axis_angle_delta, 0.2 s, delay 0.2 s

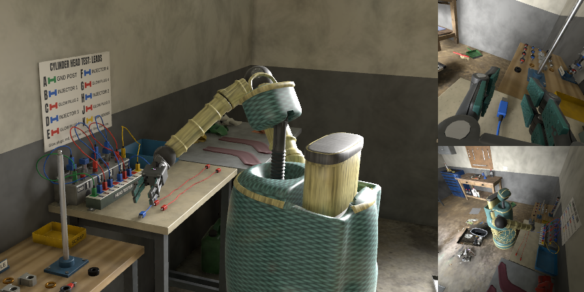R 516 94 874, -30 89 -33, 95 32 -1, 48. Base. Camera -654 1433 1561, 52 -81 -27, -84 -55 2

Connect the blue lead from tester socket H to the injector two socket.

position: -0.3 0.6 -3.5; rotation: -0.66 -0.24 -0.71 0.6; gripper: 2.9
base: 0.0 0.0 0.0
